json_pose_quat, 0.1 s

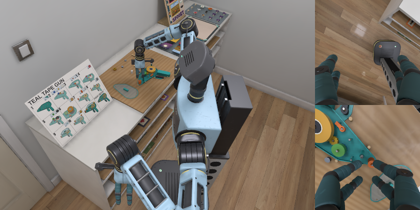R 327 -496 81, 0 0 -100, -15 99 0, 20, tips 18 -18 130, 19 18 130, -19 17 131, -19 -18 130. L 303 329 297, 0 0 -100, 0 -100 0, 112, tips 19 66 131, 19 -66 131, -19 -66 131, -19 66 131. Base. Camera 227 640 1064, -2 -66 -75, -100 -3 6
{"right": {"position": [0.327, -0.496, 0.081], "rotation": [0.001, 0.075, -0.997, -0.001], "gripper": 0.020, "thumb": [0.018, -0.018, 0.130], "index": [0.019, 0.018, 0.130], "middle": [-0.019, 0.017, 0.131], "ring": [-0.019, -0.018, 0.130]}, "left": {"position": [0.303, 0.329, 0.297], "rotation": [0.000, -1.000, 0.000, 0.001], "gripper": 0.112, "thumb": [0.019, 0.066, 0.131], "index": [0.019, -0.066, 0.131], "middle": [-0.019, -0.066, 0.131], "ring": [-0.019, 0.066, 0.131]}, "base": [0.000, 0.000, 0.000]}

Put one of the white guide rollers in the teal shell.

{"right": {"position": [0.274, -0.535, 0.098], "rotation": [0.002, 0.045, -0.999, -0.001], "gripper": 0.013, "thumb": [0.018, -0.014, 0.129], "index": [0.019, 0.012, 0.128], "middle": [-0.019, 0.010, 0.129], "ring": [-0.019, -0.012, 0.128]}, "left": {"position": [0.302, 0.329, 0.297]}}
